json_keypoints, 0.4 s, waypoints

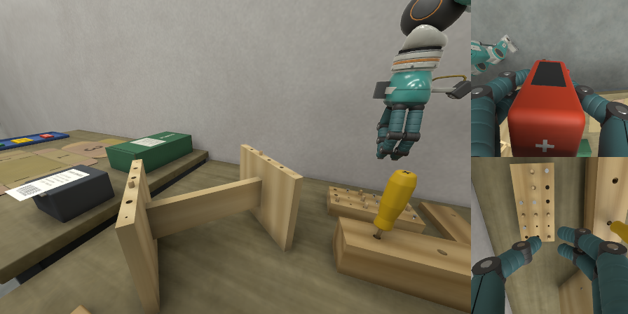R 535 -317 950, -2 -1 -100, -92 40 1, 18, tips 0 -18 146, 12 17 146, -12 17 147. L 167 527 1135, -2 1 -100, 54 84 -1, 35, tips 0 25 144, 12 -27 146, -12 -27 146. Base. Head 0 22. Camera 201 0 1068, 93 0 -38, 0 -100 0
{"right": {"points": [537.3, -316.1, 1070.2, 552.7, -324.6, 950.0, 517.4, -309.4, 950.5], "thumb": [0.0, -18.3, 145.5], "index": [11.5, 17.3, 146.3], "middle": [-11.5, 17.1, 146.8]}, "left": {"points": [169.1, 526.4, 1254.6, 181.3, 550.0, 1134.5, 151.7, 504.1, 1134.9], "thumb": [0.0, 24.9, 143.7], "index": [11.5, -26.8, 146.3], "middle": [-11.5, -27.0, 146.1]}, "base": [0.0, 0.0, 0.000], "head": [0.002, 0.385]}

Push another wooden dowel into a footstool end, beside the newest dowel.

{"right": {"points": [536.6, -365.8, 986.9, 549.6, -374.4, 866.4, 514.6, -358.3, 867.6], "thumb": [0.0, -18.5, 145.9], "index": [11.5, 17.5, 146.2], "middle": [-11.5, 17.0, 146.9]}, "left": {"points": [169.7, 526.1, 1254.8, 177.6, 543.6, 1134.7, 156.0, 510.1, 1135.0], "thumb": [0.0, -19.1, 117.7], "index": [11.5, 12.7, 127.9], "middle": [-11.5, 12.0, 128.0]}}
